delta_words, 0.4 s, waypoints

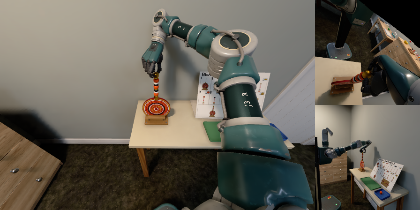R -10 241 471, 1 100 -1, -47 -1 -88, 15, tips 17 26 107, 17 68 108, 6 44 74, -10 40 66, -21 39 59. Base. Head -25 42. Camera 555, 0 67 74, 100 0 0

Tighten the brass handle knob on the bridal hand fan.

R right 0 tipaway 0 close 15t501509497i502490496m500500497r500500497l501500497 B500500500 E501500
